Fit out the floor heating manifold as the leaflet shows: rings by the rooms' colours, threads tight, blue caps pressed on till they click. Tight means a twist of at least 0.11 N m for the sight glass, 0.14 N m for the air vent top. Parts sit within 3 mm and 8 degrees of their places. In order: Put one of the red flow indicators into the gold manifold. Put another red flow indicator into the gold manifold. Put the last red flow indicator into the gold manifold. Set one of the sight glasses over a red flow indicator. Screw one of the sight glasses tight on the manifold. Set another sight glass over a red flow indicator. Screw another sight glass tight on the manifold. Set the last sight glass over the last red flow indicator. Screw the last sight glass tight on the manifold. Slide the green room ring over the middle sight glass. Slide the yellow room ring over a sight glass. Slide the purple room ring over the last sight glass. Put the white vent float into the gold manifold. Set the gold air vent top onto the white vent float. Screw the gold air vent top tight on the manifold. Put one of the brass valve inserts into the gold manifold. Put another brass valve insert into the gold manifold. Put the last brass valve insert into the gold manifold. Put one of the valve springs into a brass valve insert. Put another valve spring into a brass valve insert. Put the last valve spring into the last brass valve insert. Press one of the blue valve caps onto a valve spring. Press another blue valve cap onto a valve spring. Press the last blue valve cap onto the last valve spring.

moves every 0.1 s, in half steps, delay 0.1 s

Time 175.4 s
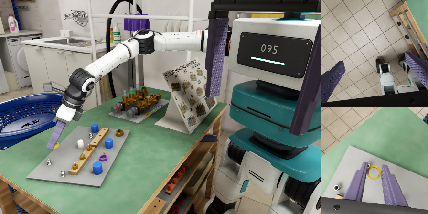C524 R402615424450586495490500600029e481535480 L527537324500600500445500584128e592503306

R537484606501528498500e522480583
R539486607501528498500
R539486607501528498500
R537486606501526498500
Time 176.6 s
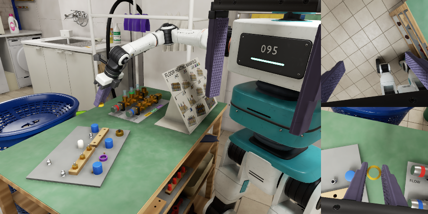C524 R427606493456587524549500587029e506533529 L527537324500600500445500584128e592503306

R539490605501526498500
R538490604503526499500
R538492604502528501500e557518530
R539494605500528500500e560520529
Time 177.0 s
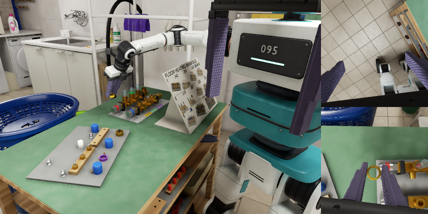C524 R436604517463587533566500575029e520536538 L527537324500600500445500584128e592503306

R540494603500526500500e555518523
R537496600503524499500e549514518
R532504580503520499500e534512511
R523510558500516500500
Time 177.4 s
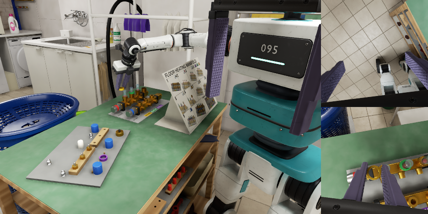C524 R445603539470587539579500561029e532540544 L527537324500600500445500584128e592503306

R510506530
R503502510
R500500500502500501500
hold
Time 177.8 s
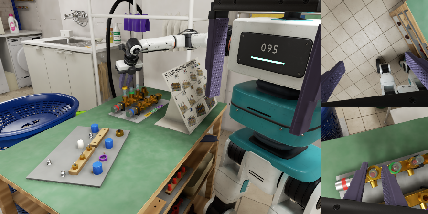C524 R447604544472587541582500557029e536541545 L527537324500600500445500584128e592503306

hold
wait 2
R499500497
hold
hold
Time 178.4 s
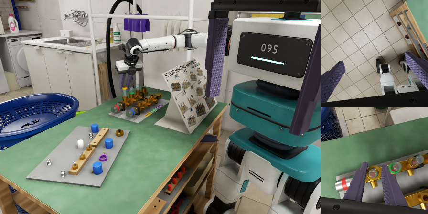C524 R447604544471586541582500557029e536541545 L527537324500600500445500584128e592503306

hold
R500512500
R500524500
R500530500
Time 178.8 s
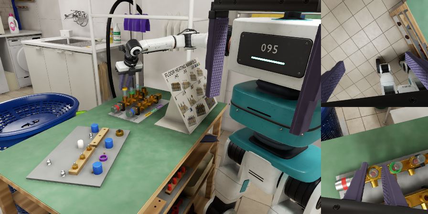C524 R447606544472587541582500557029e536541545 L527537324500600500445500584128e592503306

R500530500
R500530500
R500528500
R500522500
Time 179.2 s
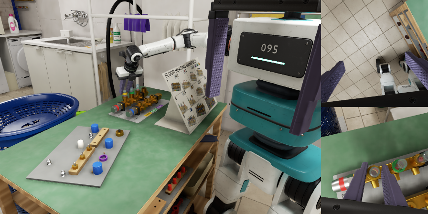C524 R447612544472586541582500557029e535540544 L527537324500600500445500584128e592503306

R500516500
hold
R500502500
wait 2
R500502500500500500514
R500502500500500500511
hold
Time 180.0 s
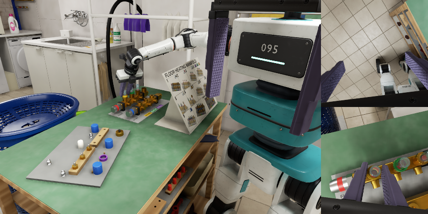C524 R447615544471586541582500557029e534540544 L527537324500600500445500584128e592503306

hold
hold
hold
R500486500
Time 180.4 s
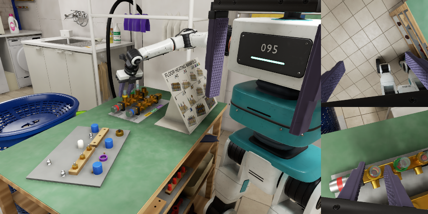C524 R447615544471586541582500557040e534540544 L527537324500600500445500584128e592503306

R500464500e507506503
R502452484499502497500e502506501
R501452458495506496500e481504493
R497464428491508495500
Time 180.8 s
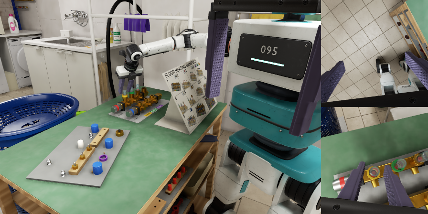C524 R448609543472587541583500556040e535541545 L527537324500600500445500584128e592503306

R497488407490510492500
R499504395490512492500
R500510393489514494500
R500512393488512493500
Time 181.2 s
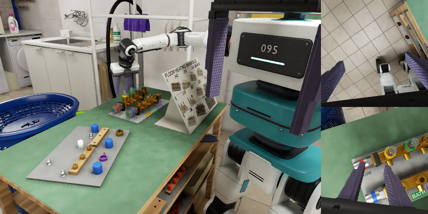C524 R447605523479591537587500550040e523538540 L527537324500600500445500584128e592503306

R500512393486512492500
R498512392486512492500
R498514392487512495500
R498514392487512495500
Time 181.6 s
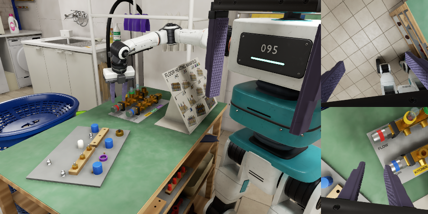C524 R447607500487595530591500541040e509533531 L527537324500600500445500584128e592503306

R498514392487512495500e447480442
R496514392487510495500
R495514393486510497500
R498516392484512496500
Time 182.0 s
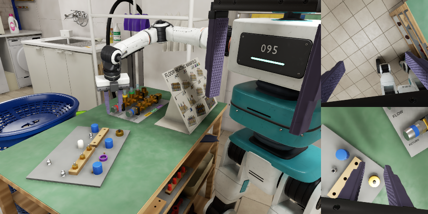C524 R446611475493597522595499533040e496529518 L527537324500600500445500584128e592503306

R498516392484512496500
R498516392486512497500
R498518392486512497500
R497520394485510499500
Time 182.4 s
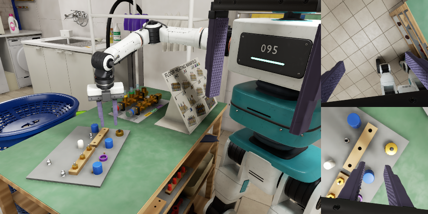C524 R445614452498599512597499523040e488529504 L527537324500600500445500584128e592503306

R497522396485510499500e477506431
R495522411488510498500
R496522432490508498500
R499520459493504502500
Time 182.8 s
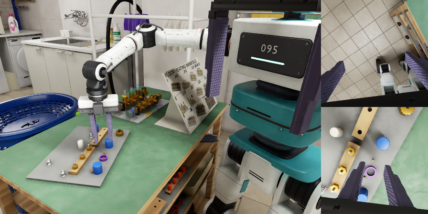C524 R444619429500600503599499515040e482531488 L527537324500600500445500584128e592503306

hold
R501500498
hold
R500500500
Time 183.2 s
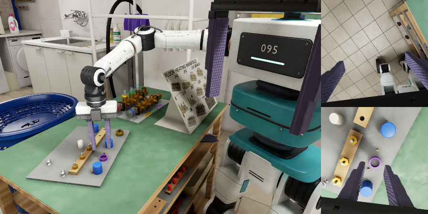C524 R444621424500600500599500513040e481533485 L527537324500600500445500584128e592503306

R500508500
R502524501
R502536501
R502542501
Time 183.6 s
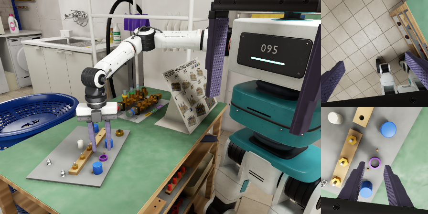C524 R444624424500600500599500513040e481534485 L527537324500600500445500584128e592503306

R500540500
R499532502
R500520500
R500508500
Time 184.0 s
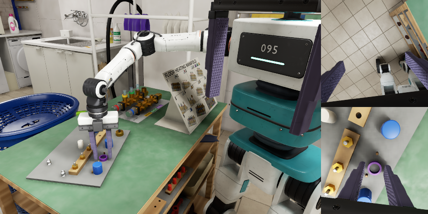C524 R444632424500600500599500514040e481537483 L527537324500600500445500584128e592503306

hold
hold
hold
R500500500500500500484
hold
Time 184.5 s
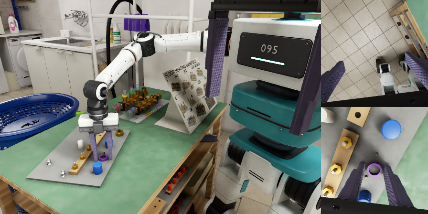C524 R444633424500600500599500514040e481538483 L527537324500600500445500584128e592503306

hold
hold
R500496500
R500474500
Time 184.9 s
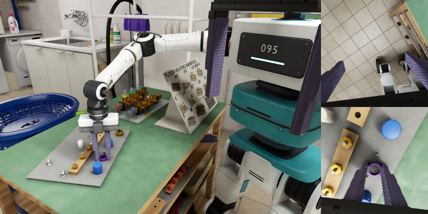C524 R444633424500600500599500514029e481538483 L527537324500600500445500584128e592503306

R500450504
R505440527
R508442557501496498500
R509456583501494498500
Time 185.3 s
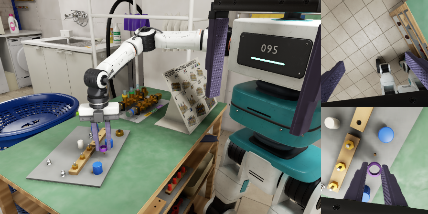C524 R445623428499600500599501514029e482534488 L527537324500600500445500584128e592503306

R512472599501492498500
R513480606501492498500
R513482607501492498500
R513484606501492498500
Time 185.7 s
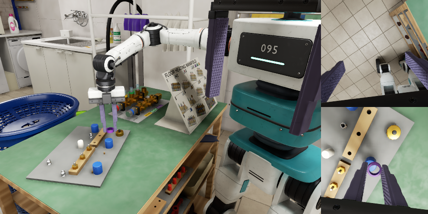C524 R448616450500600500598500520029e489531507 L527537324500600500445500584128e592503306

R515486606501492498500
R515484608502492501500
R513484607502492501500
R513486606501492498500
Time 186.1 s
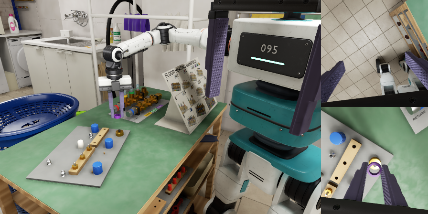C524 R451612474499600500596501526029e502532525 L527537324500600500445500584128e592503306

R513488606501492498500
R513488607502492501500
R513486607502492501500e561516536
R513488607501494498500e558518533
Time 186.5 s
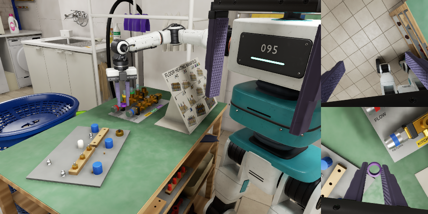C524 R454610498499600500595501532029e516534536 L527537324500600500445500584128e592503306

R513490607501494498500e550516525
R513488607503492499500e548516520
R513488606502492501500
R513490606502492501500
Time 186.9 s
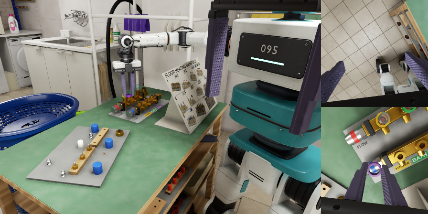C524 R457607521500600499593500538029e528539542 L527537324500600500445500584128e592503306

R515492608503492499500
R513492607502492501500
R513492607502492501500e513506505
R513494607503492499500e508506501
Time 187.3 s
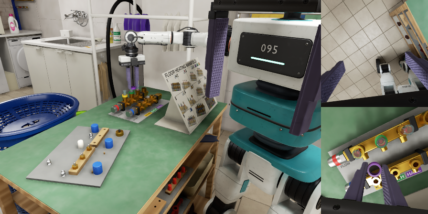C524 R461605545500600499590500543029e536539545 L527537324500600500445500584128e592503306

R510496602502492501500
R509502583502494501500
R508508559502496501500
R501506530
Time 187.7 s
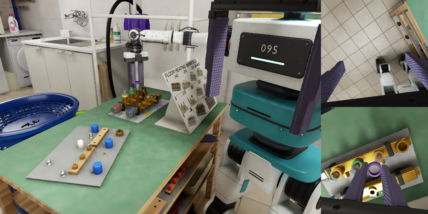C524 R464605565500600499588500548029e536540545 L527537324500600500445500584128e592503306

R500502511
hold
hold
R498514499
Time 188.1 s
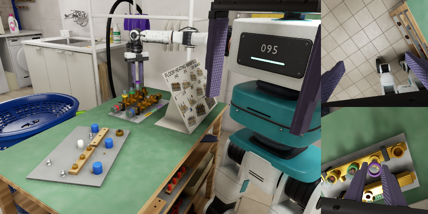C524 R464605568500600500588500548029e536539545 L527537324500600500445500584128e592503306

R498526499
R500530500
R500528500
R500528500500500500500
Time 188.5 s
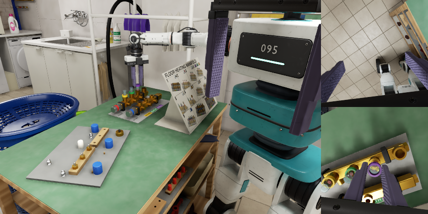C524 R464611568500600500588500548029e535540545 L527537324500600500445500584128e592503306

R500528500e496510499
R500524500
R500516500
R500508500
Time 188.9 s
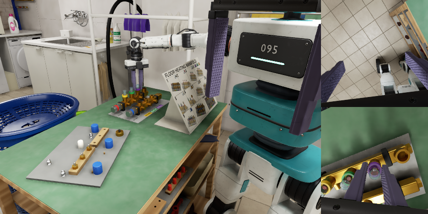C524 R464616568500600500588500548029e535541544 L527537324500600500445500584128e592503306

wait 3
R500502500500500500514
R500502500500500500511
hold
hold
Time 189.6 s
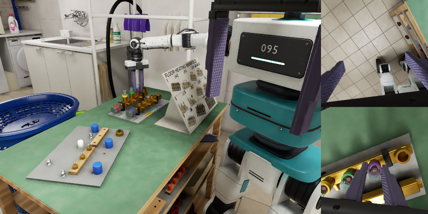C524 R464617568500600500588500548036e535541544 L527537324500600500445500584128e592503306

hold
hold
R500486500
R500462500
R496444483500496500500
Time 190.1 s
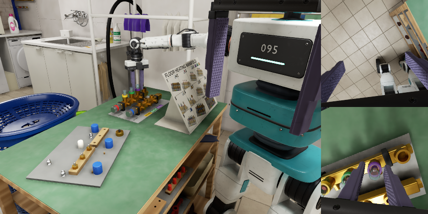C524 R464616568500600500588500548040e535541544 L527537324500600500445500584128e592503306

R486440458500492500500
R476454433501486498500e489500496
R468478411501482498500
R464496399500480500500
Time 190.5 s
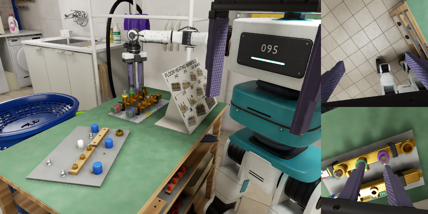C524 R461604560500600500584500554040e535539545 L527537324500600500445500584128e592503306

R464504397498480499500
R464508397498480499500
R462510396498480499500
R462510396498478499500
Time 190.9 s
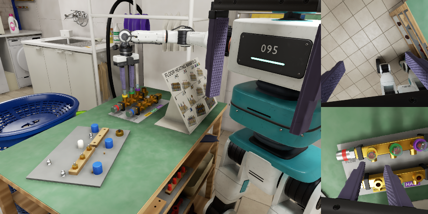C524 R453604537500600501575500566040e528537542 L527537324500600500445500584128e592503306

R462510396500478500500
R464512397499480502500
R464514399497480501500
R464514399498480499500
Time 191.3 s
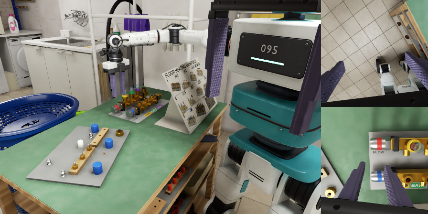C524 R444607514500600501563499577040e516534536 L527537324500600500445500584128e592503306

R464514399500480500500
R462514398499480502500e442486444 Le500500500
R464516399497480501500
R464516399499480502500
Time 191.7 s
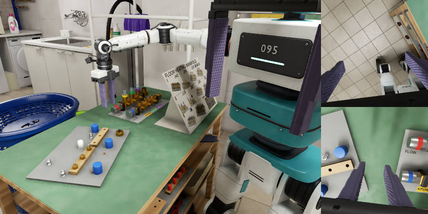C524 R436610491501600500551499586040e502532525 L527537324500600500445500584128e592503306

R464518399500480500500
R462518398500480500500
R464520399499480502500
R466522399499480502500
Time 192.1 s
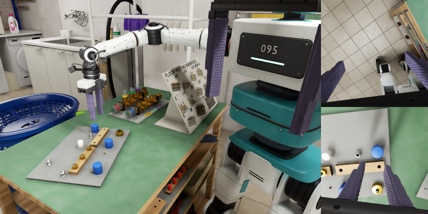C524 R427614469501600501537499593040e489531507 L527537324500600500445500584128e592503306

R465522401499480502500
R467524413499482502500
R475526435499486502500
R484520462499492502500
